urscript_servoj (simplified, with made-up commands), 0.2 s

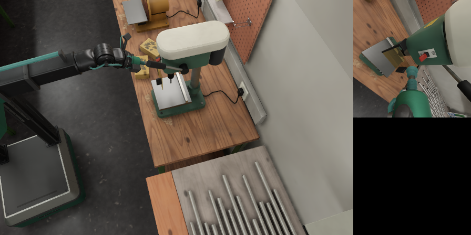R joints -84 93 88 135 -3 -37 109, 141 858 1092, 11 82 -56, 33 50 80, 40. Torso joints 662. Camera 784 680 1934, -40 19 -90, 41 91 1
servoj([-1.4726, 1.6244, 0.088, 0.135, -0.0529, -0.6440, 1.8959])
rq_move(0)
set_torso([0.662])

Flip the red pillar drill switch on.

servoj([-1.4780, 1.6122, 0.094, 0.140, -0.0736, -0.6328, 1.9208])
